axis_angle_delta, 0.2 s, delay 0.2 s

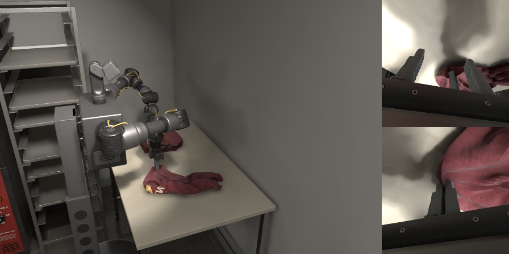R 338 89 58, 0 0 -100, 18 -98 0, 3. L 367 263 135, -4 -35 -94, 83 -54 16, 70. Base. Camera -16 -1478 1079, 31 85 -43, 94 -34 1

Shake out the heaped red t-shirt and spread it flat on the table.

right position: 0.5 1.8 -2.8; rotation: 0.00 0.06 1.00 4.8; gripper: 0.0
left position: 0.2 2.6 0.7; rotation: 0.43 -0.36 -0.83 10.8
base: 0.0 0.0 0.0
